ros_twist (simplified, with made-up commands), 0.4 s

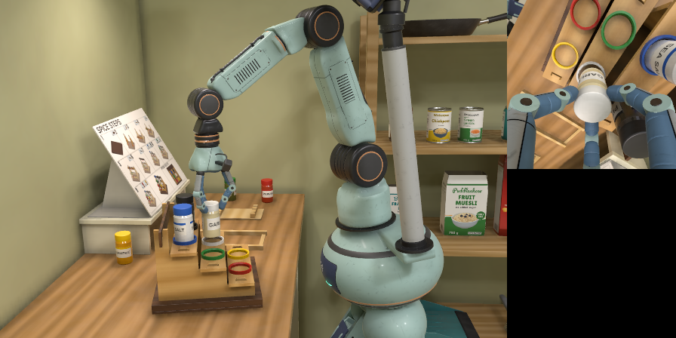R 380 93 1051, 0 1 -100, 100 -6 -1, 38, tips 0 -26 146, 24 14 146, -24 14 146. Base. Camera 428 1373 1445, -12 -97 -23, -99 13 -3

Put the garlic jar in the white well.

twist: {linear: {x: -0.005, y: -0.001, z: -0.023}, angular: {x: 0.00, y: 0.00, z: 0.00}}
gripper: {position: 0.023}
thumb: {thumb_x: 0.000, thumb_y: 0.000, thumb_z: 0.000}
index: {index_x: 0.000, index_y: 0.000, index_z: 0.000}
middle: {middle_x: 0.000, middle_y: 0.000, middle_z: 0.000}
cmd_vel: {linear: {x: 0.000, y: 0.000}, angular: {z: 0.000}}
